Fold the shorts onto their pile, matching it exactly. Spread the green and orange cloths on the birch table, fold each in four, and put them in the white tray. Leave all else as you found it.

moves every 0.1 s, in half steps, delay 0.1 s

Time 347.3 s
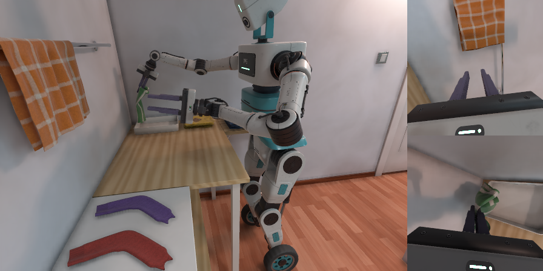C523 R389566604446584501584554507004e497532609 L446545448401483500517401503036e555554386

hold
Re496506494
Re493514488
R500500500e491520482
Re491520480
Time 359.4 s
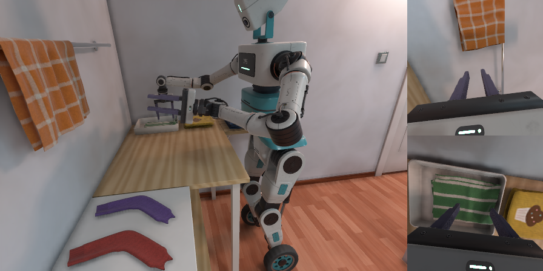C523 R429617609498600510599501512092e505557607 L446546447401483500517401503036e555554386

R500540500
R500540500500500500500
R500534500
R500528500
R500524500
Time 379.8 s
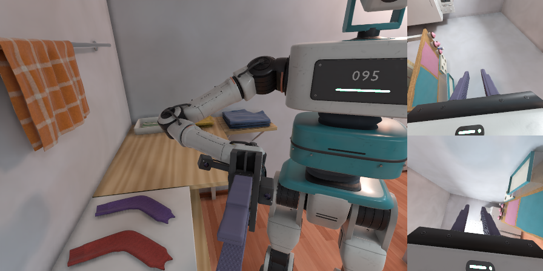C523 R502545285470483406491598485036e476553408 L567546250438483423508401515036e684555296

B515499424
B516499422
B516499420
R498500500 B516499419
L500500502 B516499419
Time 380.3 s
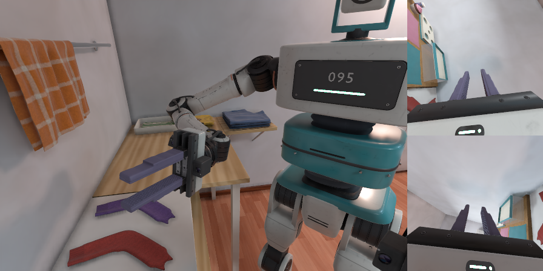C523 R467545314444483419487598488036e479553439 L519546261419483445512401512036e645555271

B516499420
B516499422
B516499424
B515499427
B514499430
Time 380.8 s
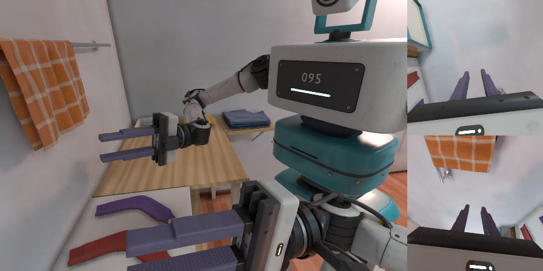C523 R442545353422483440484598492036e492553468 L476546287406483472515401508036e598555258

B513499435
B512499440
B511500446
L502500498 B510500451
R502500498 B509500458
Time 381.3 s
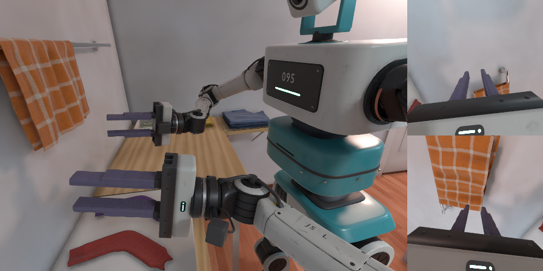C523 R432545388410483461483598496036e508553488 L448546316402483496517401504036e560555258

R500500498 B507499465
R500500498 B505500472
B504500480
B503500488
R500500496 L500500496
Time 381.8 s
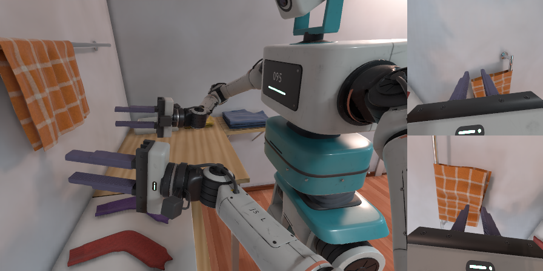C523 R430545407405483473482598499036e518553497 L437546333402483508517401502036e541555262

R500500498
hold
hold
hold
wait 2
R497514512498500506500 L497516518500500506500
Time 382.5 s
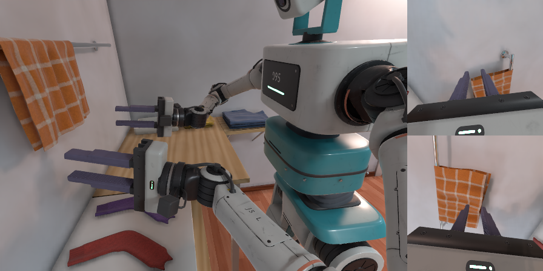C523 R430545408405483474482598499036e518553497 L437546334402483509517401501036e540555262

R491528524499500514500 L494532538499500514500
R487534531499500516500 L490538549499498516500
R487532531499498518500 L488534549499498518500
R485528531497498520500 L488532551497500520500
R483526531497500522500 L486530551497500522500e473536559
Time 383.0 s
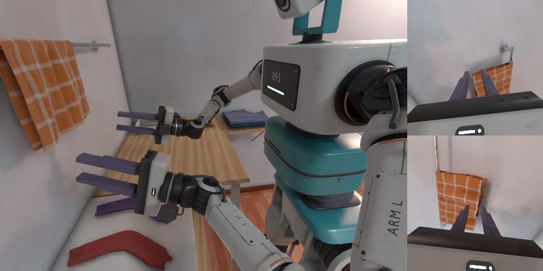C523 R427552414408471473471596497036e522557498 L434553343405472509529404503036e535565272

R479522529497500522500 L480526549499498524500e469530564
R477518529497500522500 L478520547499498524500
R477514525499498524500 L478516543497500522500
R475510523499498524503 L476512537497500522503
R473504519497500524500 L473506531497498524500
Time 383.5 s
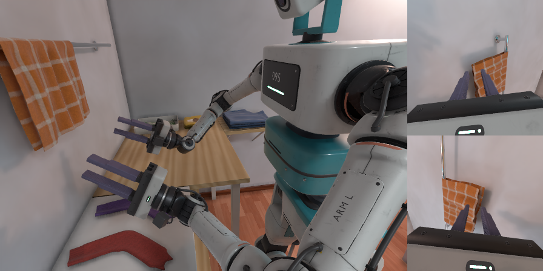C523 R422558422417451473450587495036e521562494 L429560356413451508550413505036e527573290

R473502515497500524500 L473502525497498524500
R472498511497500524500 L473500519497500524500
R472496507497500522500 L473498513497500522500
R472496503497500520500 L472496507499498518500
R472492499499500516500 L474494501499498516500
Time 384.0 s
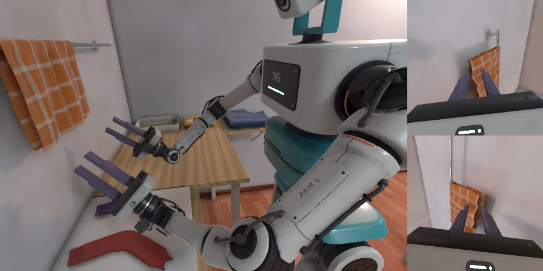C523 R414558426431432474431572492039e514567481 L421560363428432509569428508039e519574309

R470482497 L472480497
R466468498 L468468495
R468460497 L468460495
R472462497 L472464495
R484478501500500500500 L482478497
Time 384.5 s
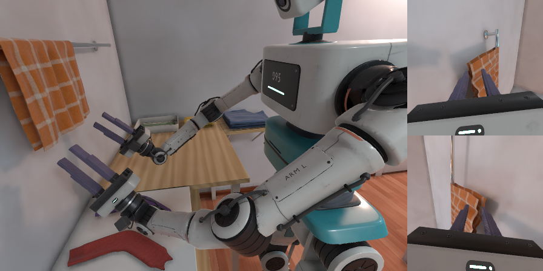C523 R405551425437427474426567491039e507565472 L414553363433427509574433509039e514569317

R494492500
hold
hold
R498498500 L496496500
R494494498 L490492500
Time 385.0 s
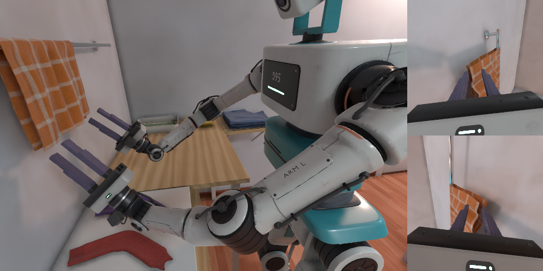C523 R403548425437427474426567491039e506564472 L411551362432427509574433509039e513568317

R490490496 L486488503
R490488494 L486488503
R488486495 L486486503
R488486495 L486486501
R488486495 L488484501
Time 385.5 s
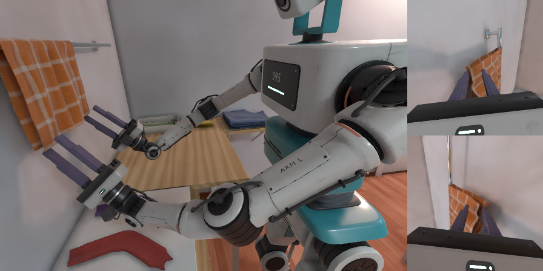C523 R400545424437427474426567491039e504562471 L407547363432427509574433509039e511566319

R488486497 L490484502
R490488496 L492486502
R492490496 L492488502
R494492496 L492488502
R496492498 L494490502
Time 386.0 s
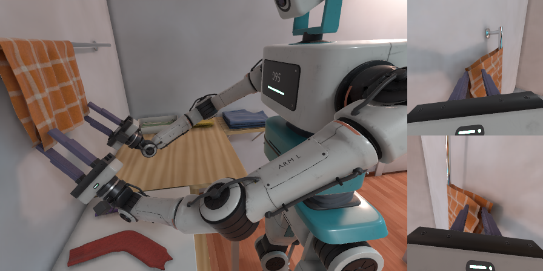C523 R398542422437427474426567491039e503561469 L405543363432427509574433509039e510564320

hold
hold
hold
hold
hold
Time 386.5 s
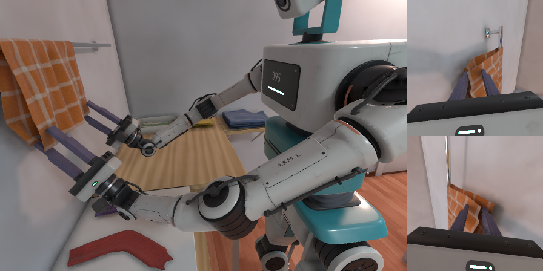C523 R397541422437427474426567491039e502560469 L404542363432427509574433509039e509563320

hold
hold
hold
hold
hold
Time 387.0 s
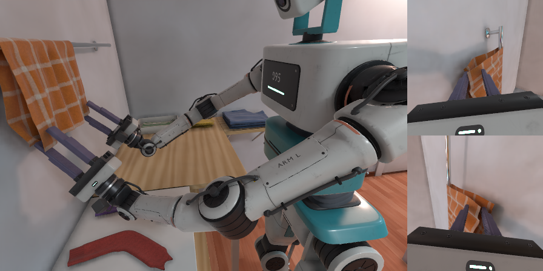C523 R397541422437427474426567491039e502560469 L404542363432427509574433509039e509563320

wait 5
R498500500500500500494 L498500500500500500494
R498502500
R496502498500500500487 L496502500500500500487
R496504498 L494504498
R496504498500500500479 L494506500500500500492
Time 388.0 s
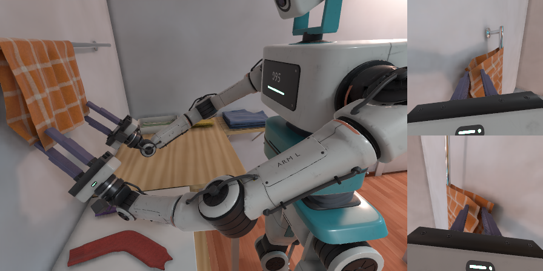C523 R397541422437427474426567491039e502561468 L404542363432427509574433509026e509563321

R494506500 L494506500
R494506500500500500494 L496504500500500500494
R494504498 L494504498
R494504498500500500494 L494506500500500500494
R494506500500500500494 L494506500500500500494
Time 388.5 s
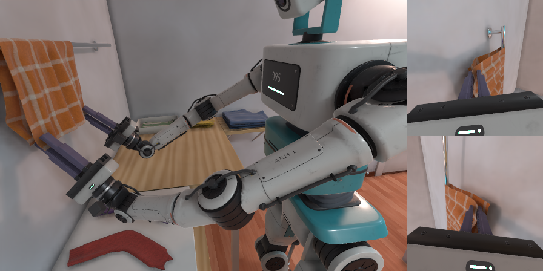C523 R395543422437427474426567491012e501561465 L402544363432427509574433509012e509562325

R494506500500500500495 L494506500500500500495
R496504500 L494504500
R496504500
hold
hold
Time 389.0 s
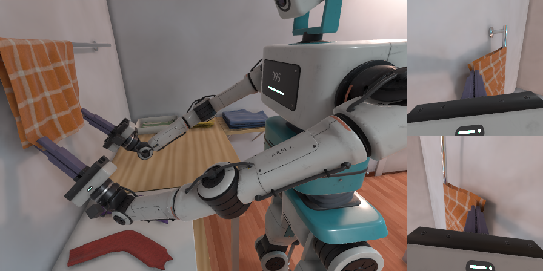C523 R394544422437427474426567491002e500561462 L401545363433427509574433509002e508561330

hold
hold
hold
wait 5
R512500501500500496500 L510502502500500496500
R524502505500500492500 L524502501500500492500
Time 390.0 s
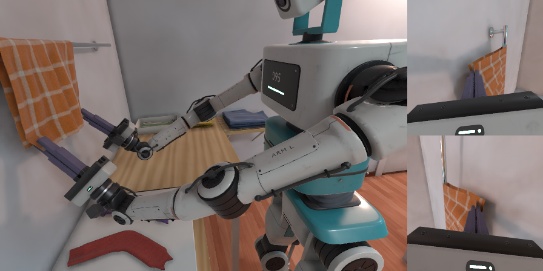C523 R394544422437427474426567491002e500561462 L401545363432427509573433509002e508561330

R532500507502500490500 L534498500502500492500
R538500506501500488500 L540496502502500490500
R540498508501500486500e535488572 L542494504501500486500
R542496508503500482500 L544490504501500482500
R542490508503500480500 L544484504503500480500e525510441
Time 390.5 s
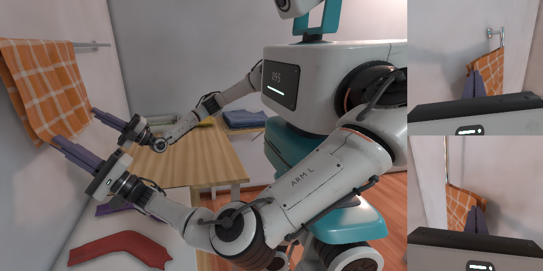C523 R404544424427436474436576492002e509560480 L411545364423436508564424508002e513567309

R544480508503498478500 L544476502503500478500
R542470508503498476500 L544470502503500476500
R542462506503500474500 L544464502503500476500
R542458506503500474500 L544458502505500474500
R540454504503498474500 L542456502505500472500e503490480
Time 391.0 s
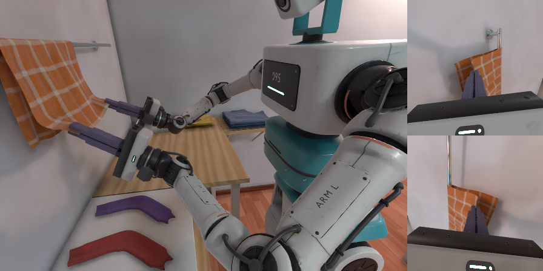C523 R416537427414456473456590495002e521553499 L423537364411456506545411506002e520570295

R536452504503498474500 L538456500503500474500e491480484
R534452504503500474500 L534456498503500476500
R530456503503500476500 L530454499503500476500
R528454503503500478500 L530454499503500476500
R526454503501500478500 L528454499503500478500
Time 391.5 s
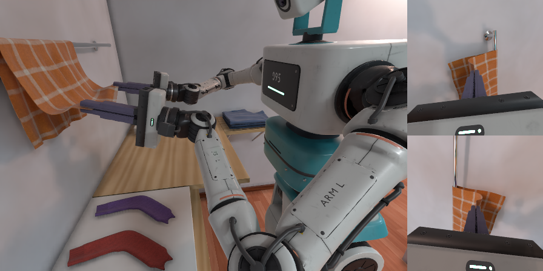C523 R426524428407479471478598498002e529538510 L433524364402479506521402502002e518565292

R526454503501500478500 L526454499503500480500
R524454503501500480500 L524454499501500480500
R520454501501500480500 L522454497501498482500
R518456499501500482500 L520454495503498482500
R516458499503500482500 L516456495503500482500
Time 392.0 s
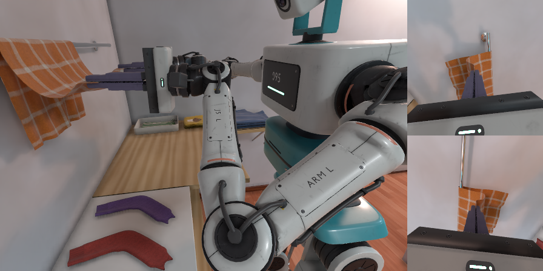C523 R432510428404498471498600500002e532527513 L440511364400498505502400500002e510556297

R514460501501500484500 L514458497501500484500
R510464500501500486500 L512462497501498486500
R508472500501500488500e492476494 L508470498502498490500e483464515
Re498482498
R500498498
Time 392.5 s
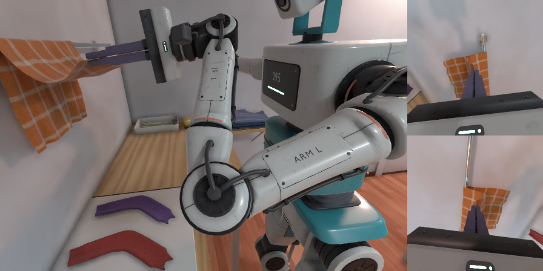C523 R436501428405510471510599502002e530519512 L444501363401510505490401499002e503545304

hold
L500500500
hold
hold
hold
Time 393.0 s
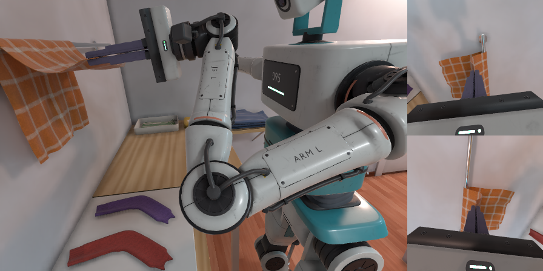C523 R436501428405510471510599501002e529519512 L444501363401510505490401499002e503545304

hold
B495500500
B483500500
B469500500
L508496500500502500500 B457500500
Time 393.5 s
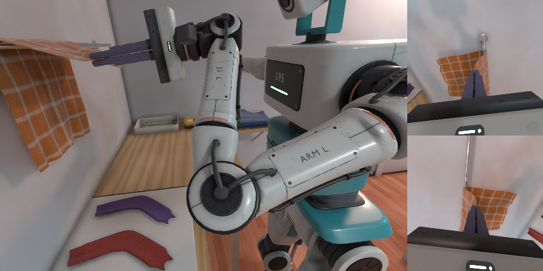C523 R437502428405511471511599501002e533519512 L446502363401510505490401499002e506545304

B448500500
B442500500
B442500501
B445500501
B452500500
